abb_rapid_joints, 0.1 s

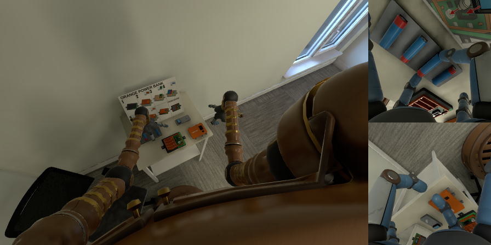R joints 69 4 -44 93 3 -95 -120, 507 -468 109, 0 0 -100, -9 100 0, 22, tips 0 -20 162, 143 0 160, 0 21 162, -146 0 158. L joints -16 23 -8 55 3 -77 -152, 649 23 26, 0 0 -100, 100 9 0, 61, tips 0 40 173, 135 0 166, 0 -40 173, -131 0 169. Torso joints 659. Base. Camera 98 -27 1086, 45 -18 -87, -37 -93 0
T_ROB_R: MoveAbsJ [69.2,3.9,-43.6,93.1,2.9,-95.5,-120.4], vmax, fine, tool0;
T_ROB_R: g_MoveTo 21.6;
T_ROB_R: Set_thumb [0.0,-20.4,162.3];
T_ROB_R: Set_index [143.5,0.0,159.9];
T_ROB_R: Set_middle [-0.2,20.8,162.5];
T_ROB_R: Set_ring [-145.6,-0.2,157.6];
T_ROB_L: MoveAbsJ [-16.2,22.8,-8.1,54.9,3.2,-77.3,-151.8], vmax, fine, tool0;
T_ROB_L: g_MoveTo 60.6;
T_ROB_L: Set_thumb [0.0,40.2,173.5];
T_ROB_L: Set_index [134.7,0.0,166.3];
T_ROB_L: Set_middle [0.1,-40.0,173.3];
T_ROB_L: Set_ring [-131.5,0.1,169.4];
Set_torso [659.3];
Set_base [0.0,0.0,0.0];

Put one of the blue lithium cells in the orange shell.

T_ROB_R: MoveAbsJ [69.2,3.8,-43.5,93.2,2.8,-95.5,-120.5], vmax, fine, tool0;
T_ROB_R: Set_thumb [0.0,-20.1,162.5];
T_ROB_R: Set_index [145.9,0.0,157.6];
T_ROB_R: Set_middle [-0.2,20.2,162.1];
T_ROB_R: Set_ring [-145.4,-0.2,157.9];
T_ROB_L: MoveAbsJ [-17.8,21.4,-5.5,60.9,1.9,-82.2,-150.7], vmax, fine, tool0;
T_ROB_L: g_MoveTo 46.1;
T_ROB_L: Set_thumb [0.0,35.4,172.2];
T_ROB_L: Set_index [126.7,0.0,171.3];
T_ROB_L: Set_middle [0.1,-33.9,171.2];
T_ROB_L: Set_ring [-129.6,0.1,170.3];
Set_base [-0.1,0.1,0.0];
